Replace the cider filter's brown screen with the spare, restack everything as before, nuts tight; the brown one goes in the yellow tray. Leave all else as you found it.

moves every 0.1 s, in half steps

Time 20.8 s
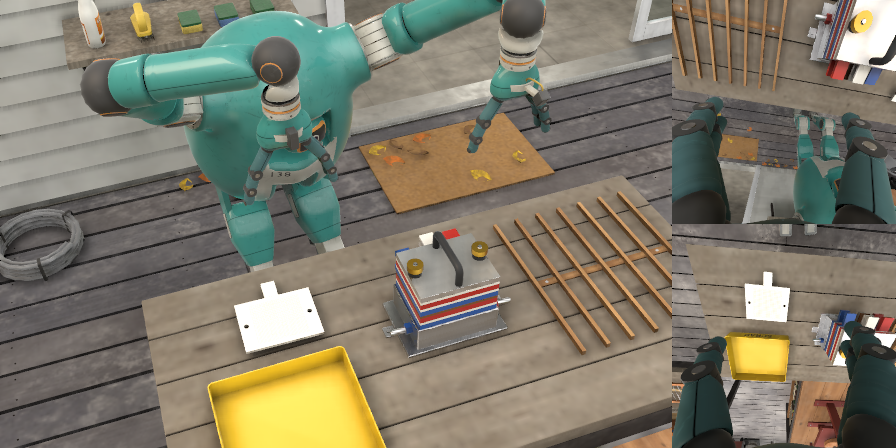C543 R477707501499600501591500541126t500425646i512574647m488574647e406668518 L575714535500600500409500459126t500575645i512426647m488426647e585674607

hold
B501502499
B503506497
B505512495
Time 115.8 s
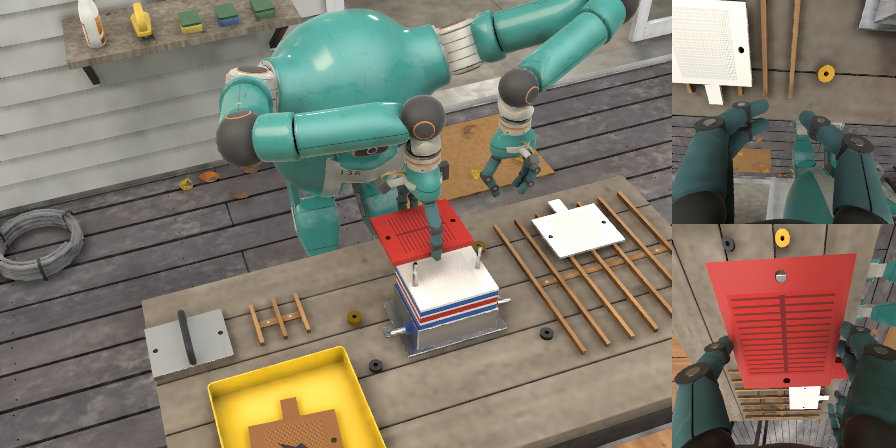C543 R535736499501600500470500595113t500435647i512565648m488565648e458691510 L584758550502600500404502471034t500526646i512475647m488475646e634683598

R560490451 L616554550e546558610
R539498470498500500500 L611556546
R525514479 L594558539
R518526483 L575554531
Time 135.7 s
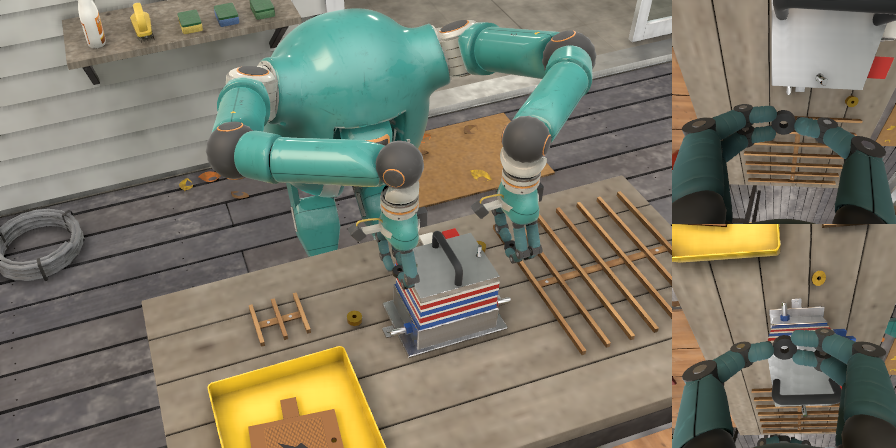C543 R523741479499600500471500596017t500481629i512515630m488516630e454695508 L568742489501600499470501596017t500519629i512485630m488485630e603688556

R539506547500500498500 L441506536
R525504534 L458502526502500502500
R514502519 L474502517
R507500508 L488502508
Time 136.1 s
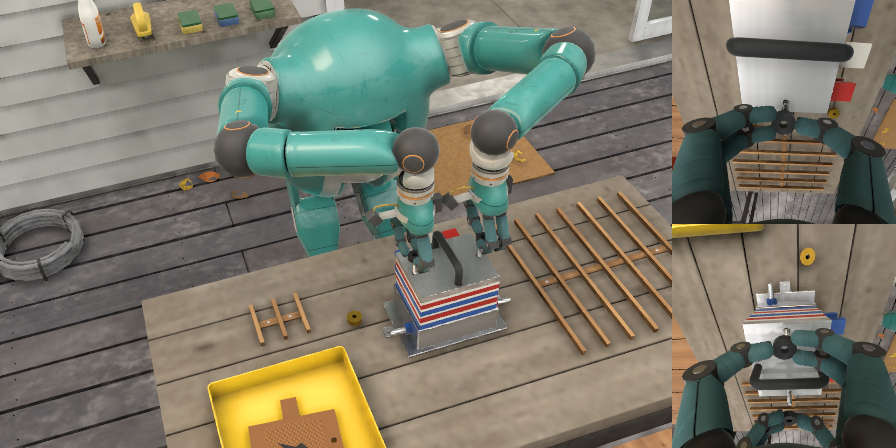C543 R529741487500600499471500596017t500481629i512515630m488516630e457695508 L559742496500600500470500595017t500519629i512485630m488485630e603687556

hold
hold
R500500500
R500502500
R500506500 L500506500
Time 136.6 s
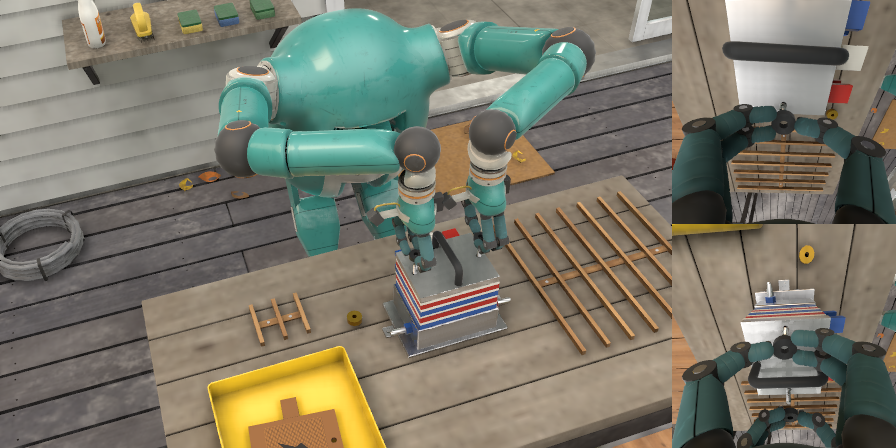C543 R529741487500600500471500596017t500481629i512515630m488516630e457695508 L558742496500600500470500596017t500519629i512485630m488485630e603687556

R498512502 L500510498
R498514502 L498512498
R498514500 L498512498
R498514500 L500514500
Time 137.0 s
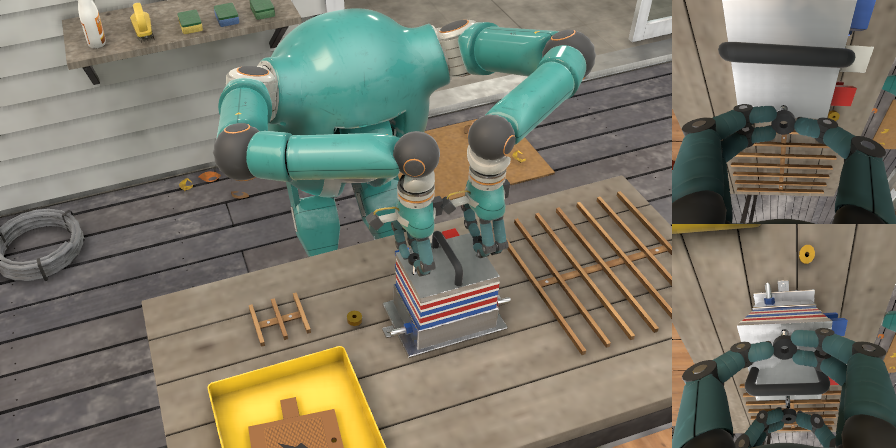C543 R529744488500600500471500596017t500481629i512515630m488516630e457696508 L558745495500600500470500596017t500519629i512485630m488485630e603688555

R500514500 L500514500
R500510500 L500508500
hold
hold
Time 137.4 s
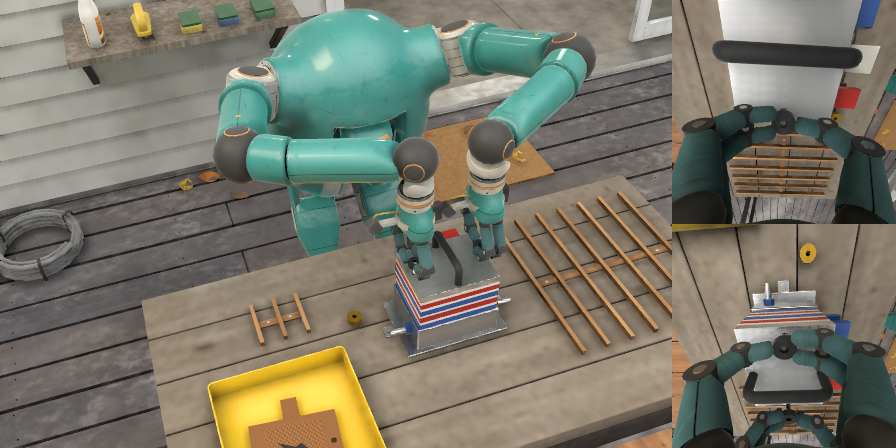C543 R528746488500600500471500596017t500481629i512515630m488516630e456697508 L558747495500600500470500596017t500519629i512485630m488485631e603689555

L500500500
L500502500
R500508500t500503500m500496498 L500510500
R500518500t500502500i500498499m500497499 L500518500i500502499
R500524500t500501500i500499500m500499500 L500522500t500499500i500501500m500501500
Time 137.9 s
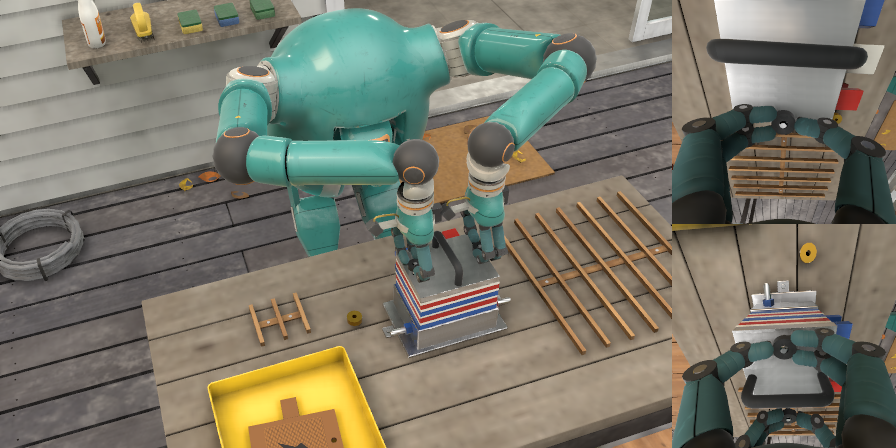C543 R528748488500600500471500596018t500481630i512515630m488516630e456698507 L558749496500600500470500596017t500519629i512485630m488485631e603690555

R500520500t500500499i500501500m500501500 L500520500t500501500i500499500m500499500
R500512500500498500500t500498499i500502500m500503500 L500512500t500502500i500498500m500498500
Rt500497499i500504500m500504500 Lt500504500i500496500m500496500
R500492500t500495500i500505500m500505500 L500492500t500505500i500495500m500495500
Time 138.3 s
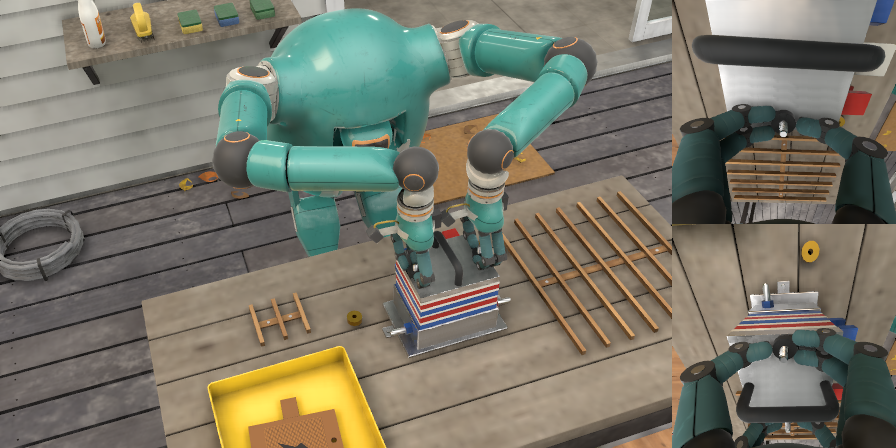C543 R528751488500600500470500595021t500479629i512517631m488518631e456700507 L558752495500600500470500595021t500521630i512483631m488483631e604691555

R500480500t500493500i500509500m500508500 L500480500t500506500i500491500m500491500
R500466500t500495500 L500466500m500493500
R500458500 L500458500e492476507
R500462500 L500462500
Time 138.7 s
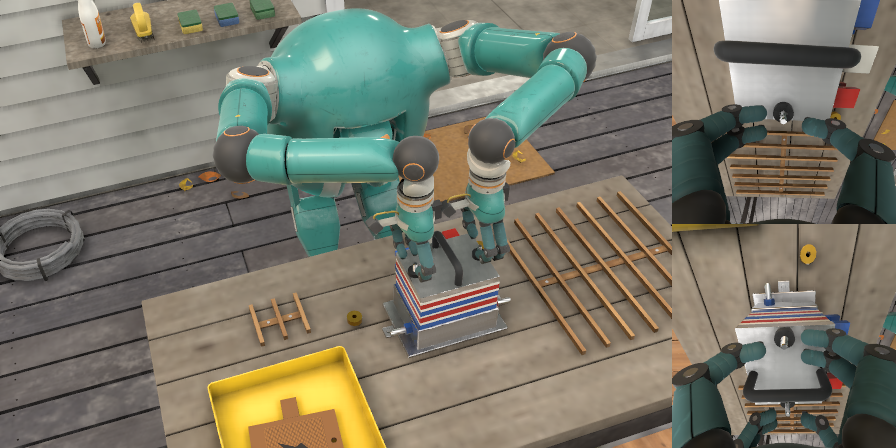C543 R528744487500600500470500595035t500473629i512525631m488525631e456697508 L558745495499600500470500596035t500527630i512475631m488475631e603688556

R500476502 L500476500
R500488500 L500490500
R500496498500502500500 L500496500
hold
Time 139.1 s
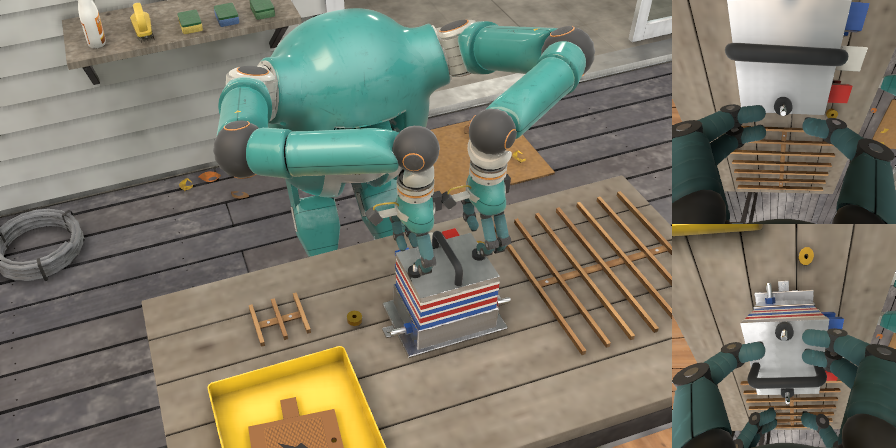C543 R528741488500600500471500596036t500473629i512526631m488526631e457695508 L558742496500600500470500596036t500527630i512474631m488474631e602686556

hold
hold
Lt500505506i500494506m500494506
Lt500519515i500480514m500480514
Lt500536516i500463516m500463516
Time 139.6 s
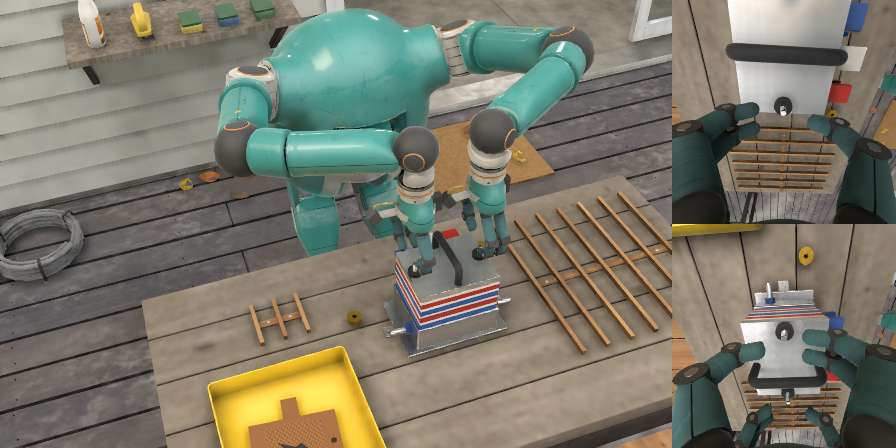C543 R528741488500600500471500596036t500473629i512526631m488526631e457695508 L558742495500600500470500596060t500539641i512461641m488461641e602686556

Lt500536510i500460509m500460509
Lt500529501
Li500487499m500487499
Lt500507499
hold
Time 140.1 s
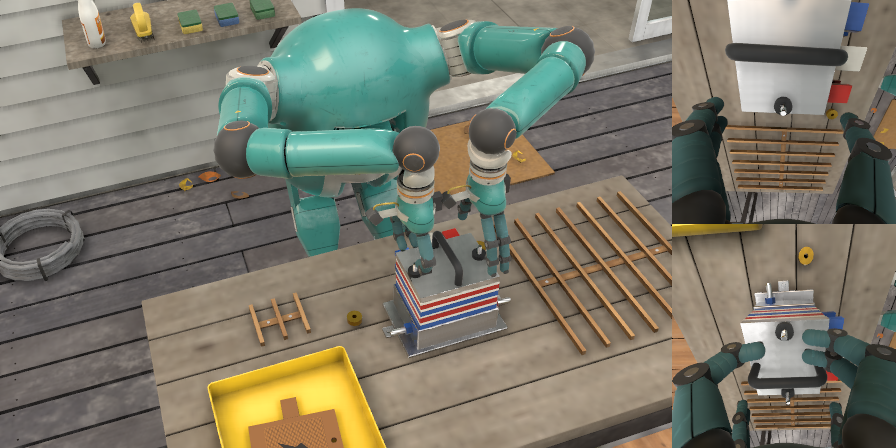C543 R528741488500600500471500596036t500473629i512526631m488526631e457695508 L558742496500600500470500596126t500575645i512426647m488426647e602686556

Rt500500501 Lt500501500
Rt500495507i500506506m500506506
Rt500483514i500521514m500520514
Rt500464516i500537516m500537516
Rt500464510i500540509m500540509
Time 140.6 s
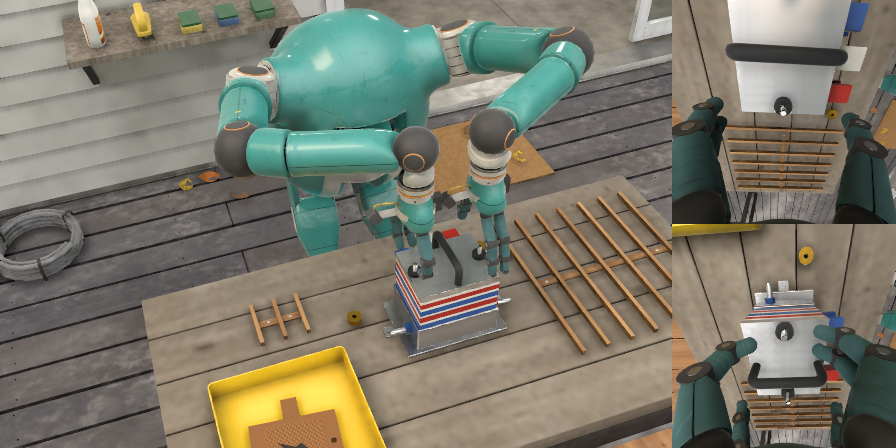C543 R528741488500600500471500596073t500455643i512546644m488546645e457695508 L558742496500600500470500596126t500575645i512426647m488426647e602686556

Rt500470502
Rt500484499i500513499m500513499
hold
hold
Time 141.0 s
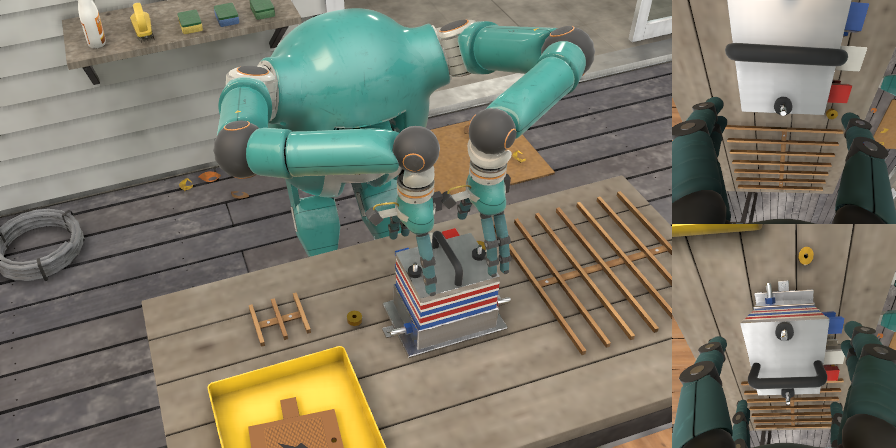C543 R528741488500600500471500596126t500425646i512574646m488574647e457695508 L558742496500600500470500596126t500575645i512426647m488426647e602686556

R496500501t500505500i500495500m500495500 L501500504t500496500i500504500m500504500
R489500504t500512500i500488500m500488500 L501500513t500488500i500512500m500512500
R479498504i500488500m500488500 L503498523t500488500i500512500
R470496506t500510500i500489500m500489500 L507498536t500490500i500511500m500510500
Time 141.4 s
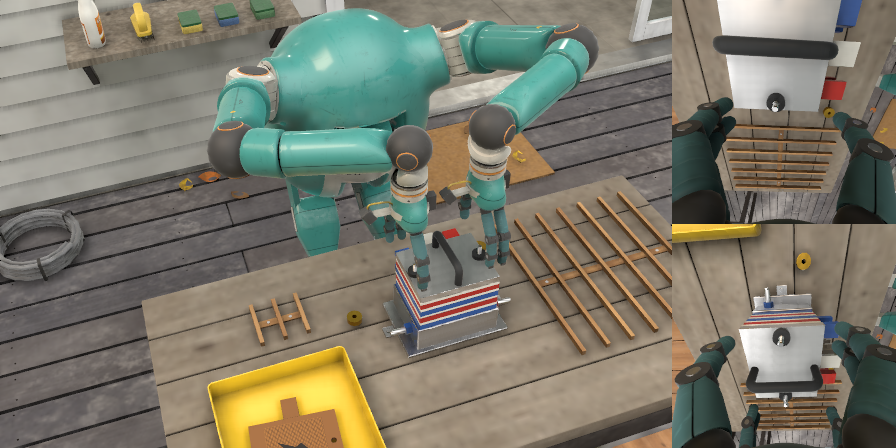C543 R525741488500600500471500596109t500436646i512562647m488562647e454695508 L559742499500600500470500596109t500564646i512438647m488438647e604686558

R458496507t500507500i500489500m500489500 L510498549t500493500i500511500m500511500
R447498509t500506500i500488500m500489500 L512498560t500494500i500511500m500511500
R443500510t500505500i500489500m500489500 L512496570500500500500t500495500i500511500m500511500
R441502510t500506499i500489500m500489500 L514496577t500494500i500511500m500511500e543484548
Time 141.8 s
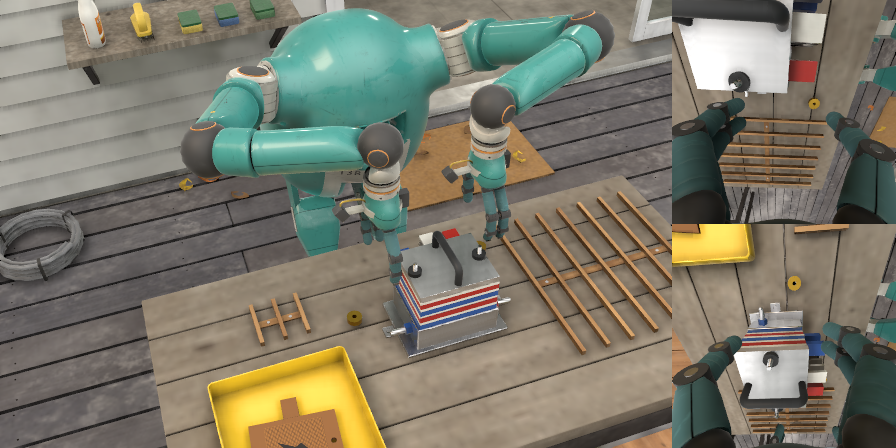C543 R513741490500600500471500596088t500444646i512549647m488549647e443695509 L561741513500600499470501596089t500556646i512451647m488450647e613684565

R447508509t500507499i500488500m500489500 L515500575t500493500i500511500m500511500
R458516507502498500500t500508500i500488500m500489500 L513504570500500500500t500492500i500511500m500511500
R468528505t500509500i500488500m500488500 L512514560t500491500i500512500m500511500
R479536504t500509500i500488500m500488500 L510522549t500491500i500512500m500512500
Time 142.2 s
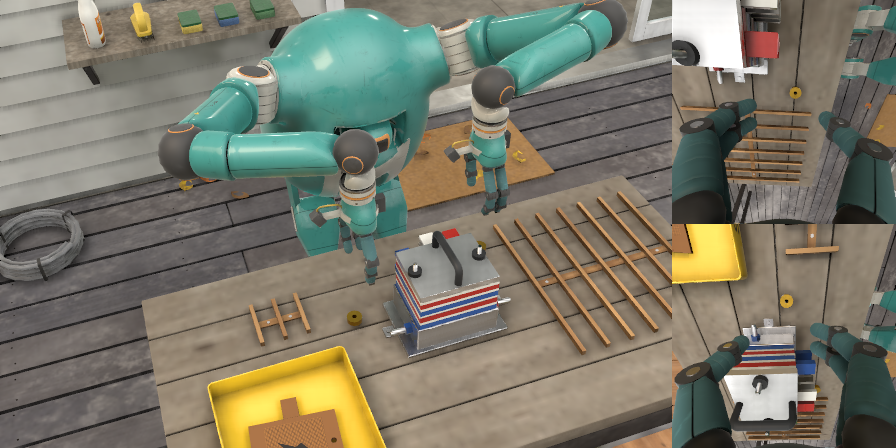C543 R505745492500600500470500595065t500453646i512535647m488536647e433697510 L564743528500600499470501596066t500547646i512464647m488463647e621682575

R487542501t500509500i500489500m500488500 L509534535t500491500i500512500m500512500
R492548500t500509500i500495500m500494500e490512500 L506542522t500491500i500506500m500506500
R494550499t500512500i500496500m500495500 L505550513t500489500i500505500m500506500e506512501
R494550499t500512500 L502556509t500488500
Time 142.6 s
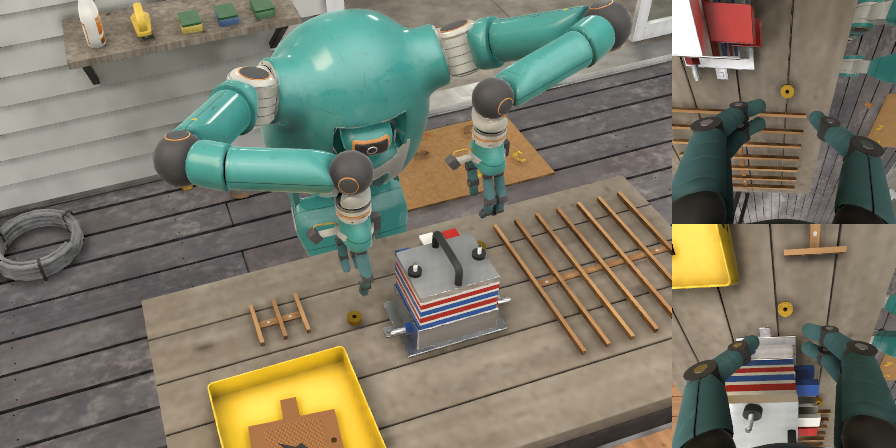C543 R503756492500600501470499595045t500466646i512527647m488527647e430700510 L565753532500600499470501596046t500535646i512473647m488472647e625685578

R496550499t500503499i500495499m500495499 L503556505t500497499i500505499m500505499
R496550499t500513497i500488497m500488497 L503558505500500498500t500486496i500512497m500512497
R496550499502500500500t500504499i500498499m500498499 L503558505t500496499i500502499m500502499
R494548499t500512497i500494498m500494498 L503556507t500487497i500506498m500507498
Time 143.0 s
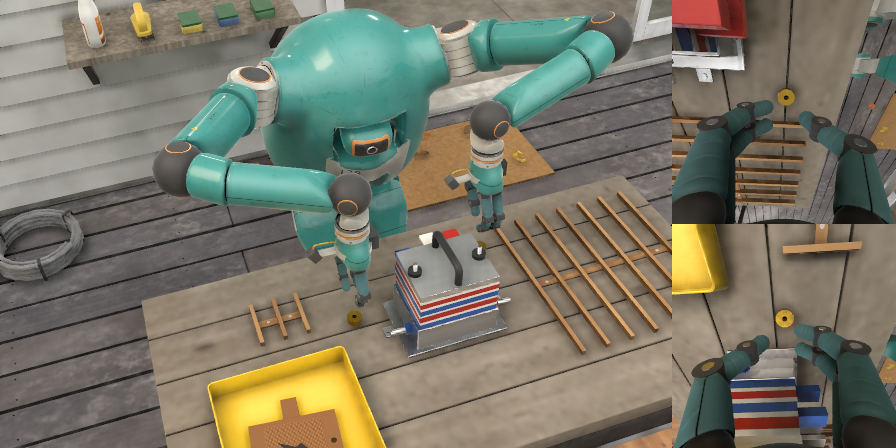C543 R502767491500600502470498595028t500475644i512520645m488520645e429705509 L566765534501600499470501596028t500525644i512480645m488479645e626690575

R496542499t500498501i500506501m500507501 L503552507t500502501i500494501m500494501
R498536502 L501546504e503514495
R498528502t500495502i500506502 L501538504t500505502
R498522500 L502528502i500497501
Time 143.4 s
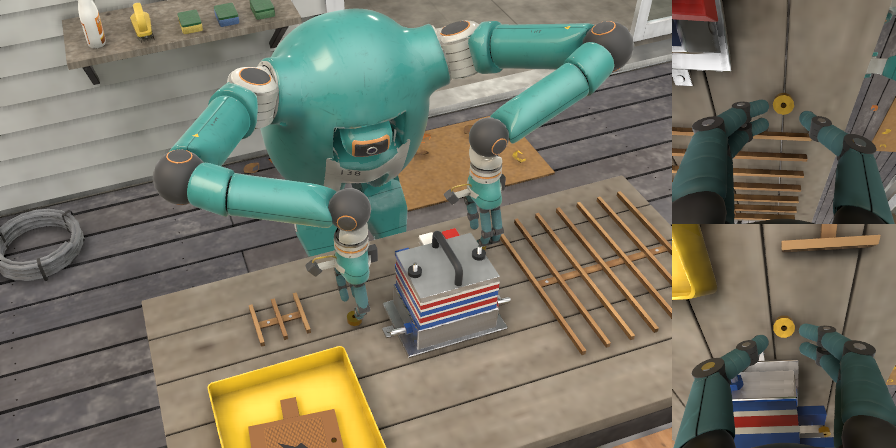C543 R501774491500600502470498595035t500474645i512525646m488526646e429709509 L566775535501600499470501596034t500526645i512475646m488475646e626694574

R498514500 L502520502
R500510500 L502512500
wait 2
L500500500
hold
R500502500i500499500 L500502500
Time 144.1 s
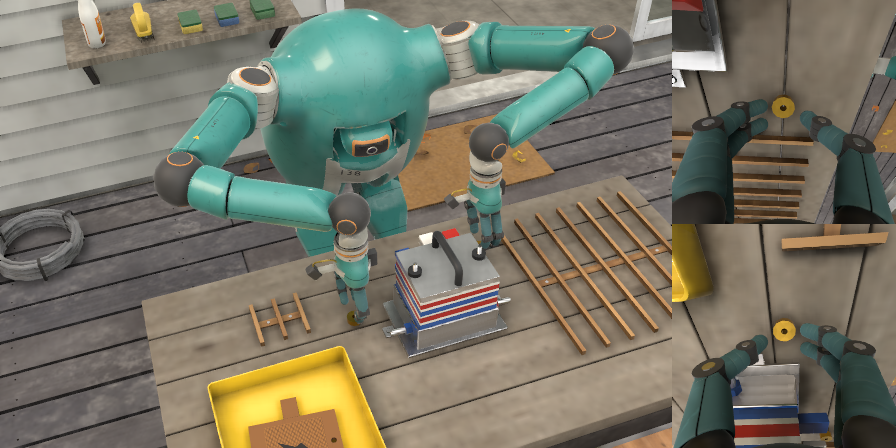C543 R501776491500600502470498596036t500473645i512526647m488526646e429710509 L567777535501600499470501596035t500527645i512474647m488474646e626696573

R500518500m500499500 L500518500
R498534500500500502500t500504500i500495500m500497500 L500534500t500496500i500504500m500503500
R498534500t500505500i500495500m500496500 L500534500t500495500i500505500m500504500
R500526500500498500500i500495500m500496500 L500526500t500495500i500505500m500504500
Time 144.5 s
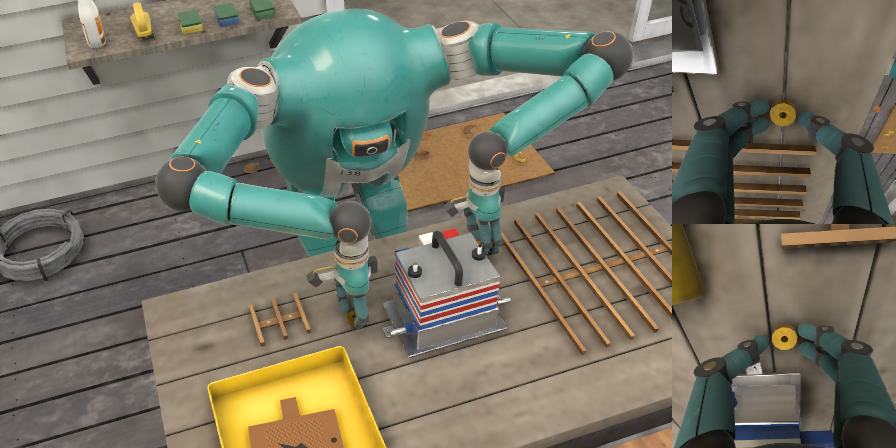C543 R501781491499600501470498596030t500476645i512522647m488524646e429712508 L567783535501600499470501596030t500524645i512477647m488476646e626699572

R500516500t500505500i500495500m500496500 L500514500t500495500i500505500m500504500
Rt500504500m500496500 Li500504500m500504500
Rm500496500 Lt500499500i500501500m500501500
R500500498t500505498i500495498 L500502500t500489496i500509497m500507498
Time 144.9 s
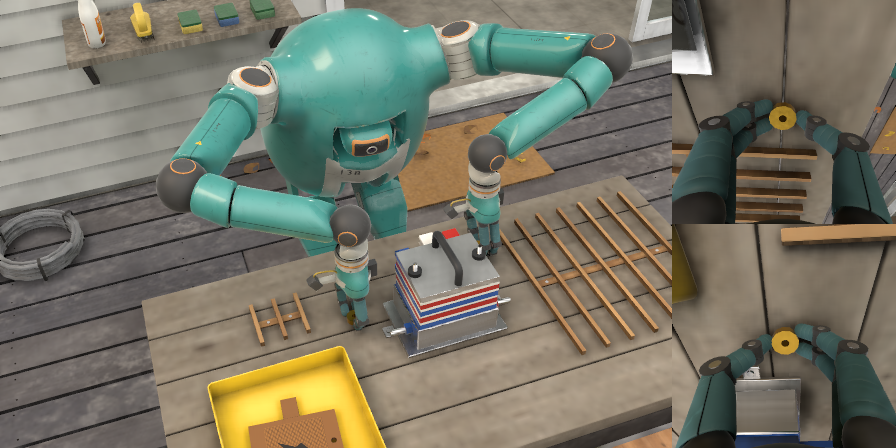C543 R501783491499600501470499595023t500480646i512520647m488520646e429713508 L566784535501600499471501596024t500521646i512480647m488480646e626700571

R500490500t500515494i500487496m500490497 L500488500t500478490i500517493m500515494
R502472500t500524489i500481492m500483493 L500464498498498500500t500474487i500522491m500519492
R504442501t500520491i500483494m500485494e501466504 L499426496498490500500t500478490i500521492m500516494e498456518
R506418501500496500500t500518492 L495396493500482500500m500516494
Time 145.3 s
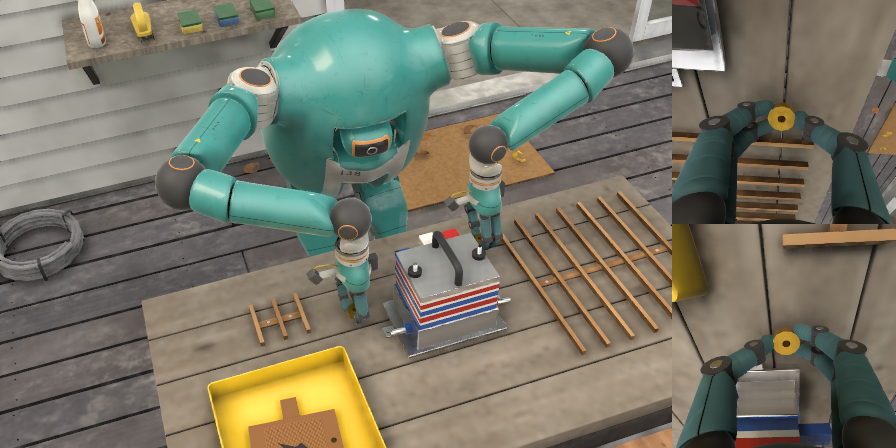C543 R501777491499600501470498595019t500483644i512518646m488518646e429710509 L566776534501600499467502595019t500518644i512481646m488483645e626695574

R506404499500494500500t500517493i500485494m500487495 L494382490500480500500
R506400499500494500500t500516494i500486495m500488496 L494382489500478500500t500479491m500515495
R510396500500492500500t500515494 L494388482500470500500i500520493e483450513
R512398501500490500500t500514494i500487495m500489496 L493400476500462500500
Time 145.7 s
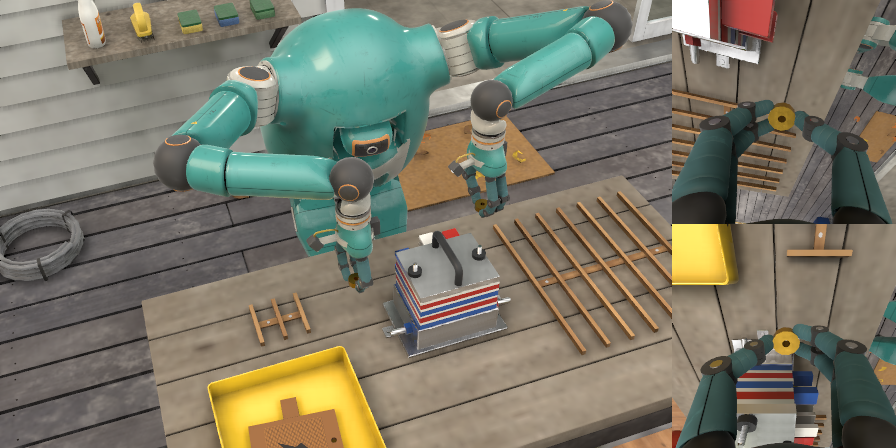C543 R503755492500600501464499593019t500482645i512518646m488518646e430701510 L565750531501600498450502587019t500518644i512481646m488483645e624684577

R519414498500486500500t500514495i500488496 L490428461502446500500t500481492i500519493m500514495
R530430494500480500500t500513495m500490497 L488454442502426500500i500518493m500513495
R547454492500470502500 L485480427500410500500t500482492e453480461
R557476490500460502500 L483496419500400500500t500483493i500517494m500512496e446484456
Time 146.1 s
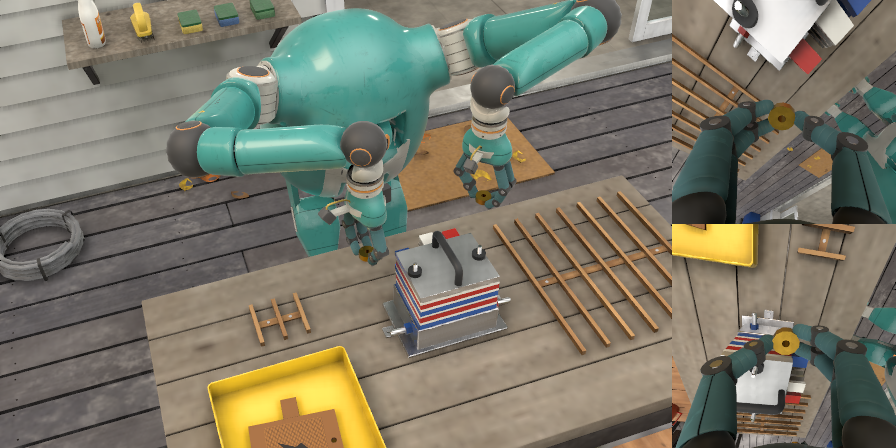C543 R510739491499600501450499587019t500482645i512518646m488518646e439695510 L563739520501600500413501549019t500518644i512481646m488483645e616678572

R566490490500454500500t500513495i500489496 L484502415500396500500e443490453
R568498488500454500500 L485502417498396500500t500484494e440494454
R560500488500460500500 L485500425498406500500i500516494m500511496e443498459
R549500492500466500500t500512496i500489497m500491497 L487500438498422500500e450502465
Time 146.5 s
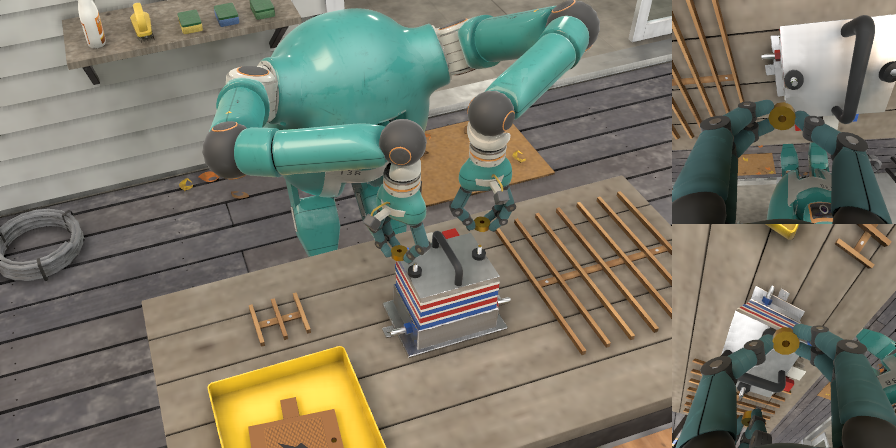C543 R524738488498600501424498565019t500482645i512518646m488518646e454695508 L559739502501600501403501475019t500518645i512481646m488483646e603677562

R534500495498476500500 L491500455498444498500t500484494e462502476
R519500496498486500500 L495502474498466500500t500485494i500515494m500510496e477502485
R509500498i500490496 L499500487500484500500i500514495m500509497
Rt500511496i500491497m500492498 Lt500486495
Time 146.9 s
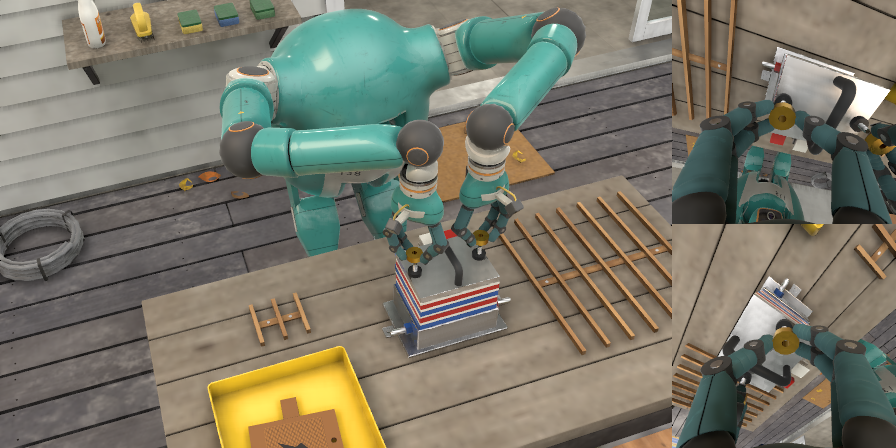C543 R529738487498600501417498555019t500482645i512518647m488518646e459696508 L558739495501600501415502448019t500519645i512481646m488483645e597678558

Rt500510497m500493498 L500500500498500500500
Rt500509497i500492497
Rm500494498 Li500513495m500508497
Rt500508497i500493498
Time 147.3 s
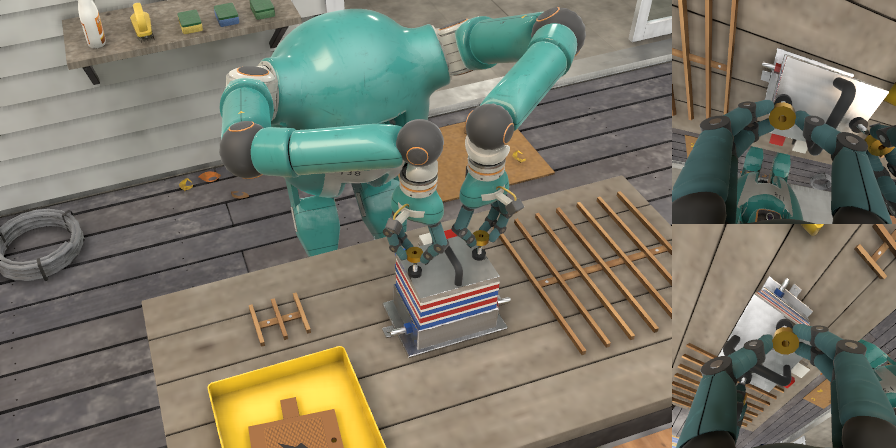C543 R529738487498600500417499555020t500481645i512518646m488519646e459696508 L558739495501600500415501448019t500519645i512481646m488483646e597678558

R500504500m500495498 L500502500
R500506498 L500504500
R500508498i500493498 L500508500t500487495i500512496
R500510498 L500510500
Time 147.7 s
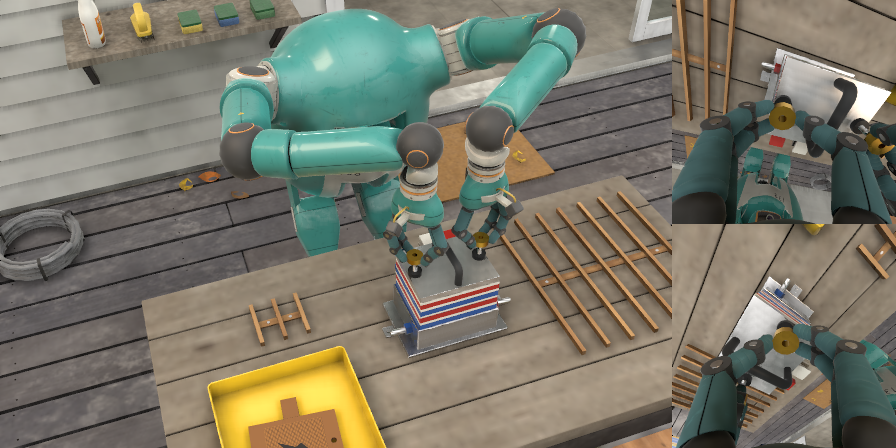C543 R529739487499600500417499555020t500481645i512518647m488519646e459696508 L558740495501600500415501448020t500519645i512481646m488483645e597678558

R498514500 L500512500
R498514500 L500512500
R500508500 L500508500
hold
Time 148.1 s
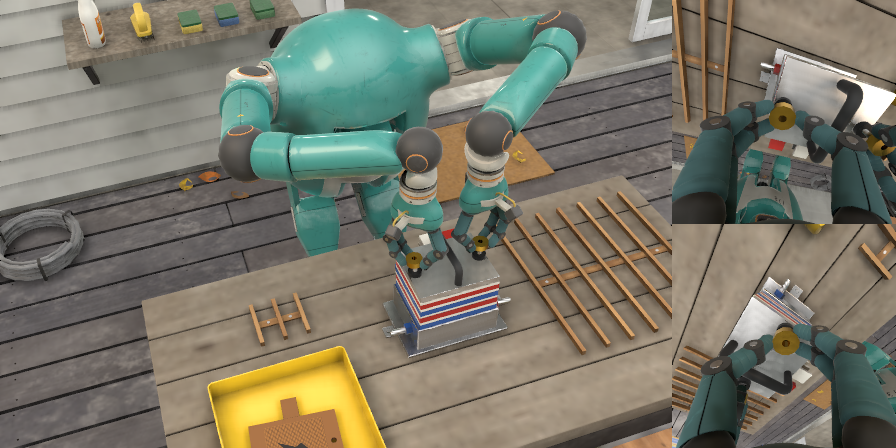C543 R529741487499600500417499556020t500482645i512518647m488519646e459697508 L558742495501600500415501448020t500519645i512481646m488483645e598679558

Rt500509497i500491497m500493498
hold
Rt500510497m500492498 L500500500
R500508502 L500504500
R500514502 L500508500
R502516502 L500510500
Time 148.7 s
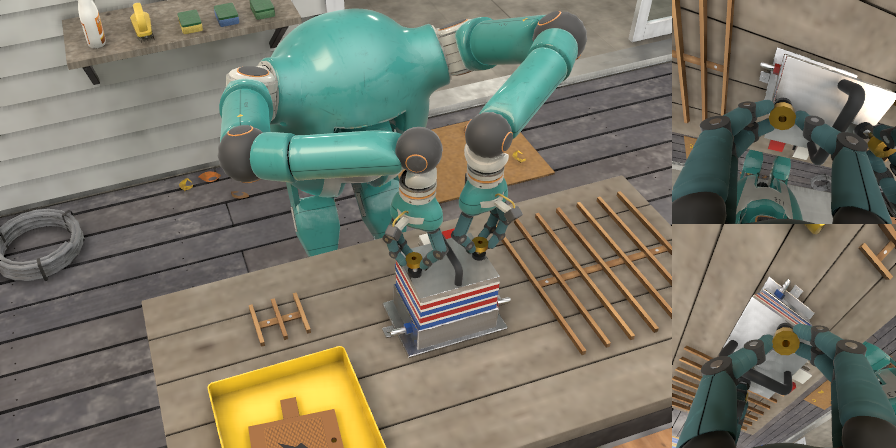C543 R529741487499600500417499556019t500482645i512518647m488518646e458697508 L558743495501600500415501448020t500519645i512481646m488483645e598679557

R502518502502508500500 L500510500500508500500
R502518502502548500500t500509497m500494498 L500506500500550500500
R498512500502592500500e498492502 L500502500500592500500
R498498500500612498500t500509497i500492498m500495499 L500498500500610500500
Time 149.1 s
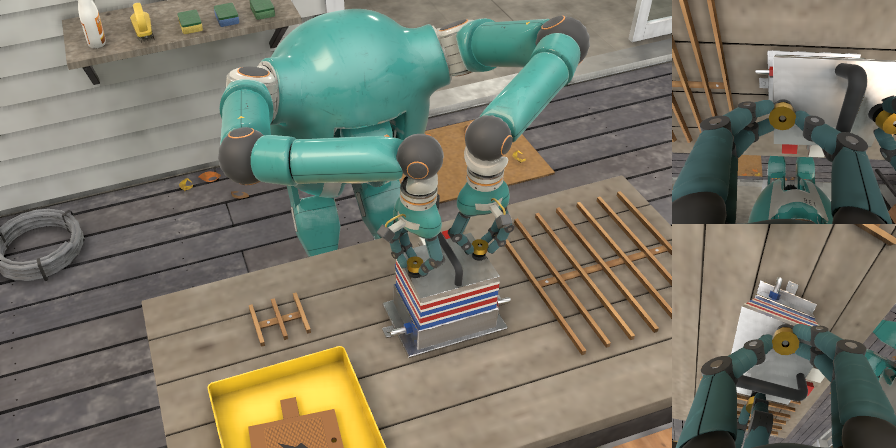C543 R529744487499600501442498581020t500481645i512517646m488518646e458697508 L558745495501600500402501482020t500519645i512481646m488483645e599682557

R498498500500606498500t500506498i500495499m500496499 L500500500500606500500t500490496i500510497m500506498e509512498
R498498500500562500500t500502499i500498499m500499499 L500500500500564500500t500497499i500503499m500502499
R498498500500508500500t500499500i500501500m500501500 L500500500500510502500t500501500i500499500m500499500
R500498500499454494500t500498500i500502500m500502500 L500500500500452508500t500502500i500498500m500498500
